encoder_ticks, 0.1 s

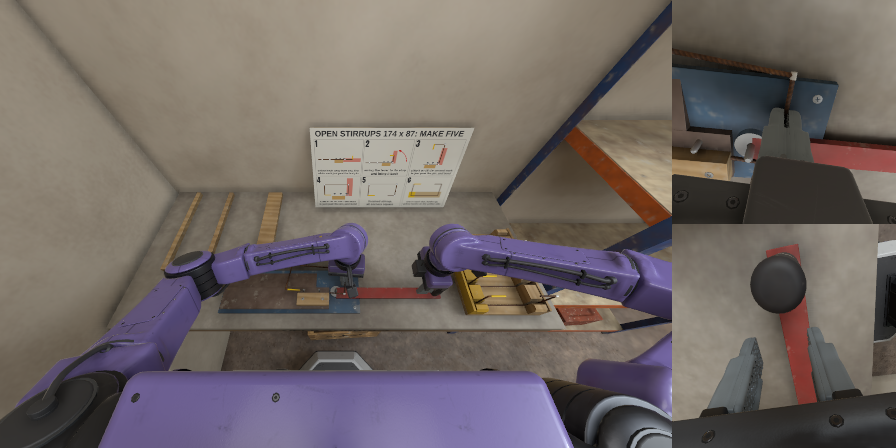R joints 100 72 59 137 -81 -86 2, 346 -234 85, 4 0 -100, -100 0 -4, 42. L joints 54 16 99 101 -83 -116 115, 374 -29 26, -5 0 -100, -8 -100 0, 3. Torso joints 826. Base. Head 0 55. Camera 122 -1 681, 57 0 -82, 0 -100 0
3183,2869,2723,3610,1122,1068,2075,42,2664,2229,3174,3192,1108,726,3358,3,826,0,0,2048,2047,2674

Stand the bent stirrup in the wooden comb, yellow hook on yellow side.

3167,2770,2734,3612,983,1109,2201,42,2691,2207,3197,3113,1267,682,3346,0,827,0,0,2048,2047,2672
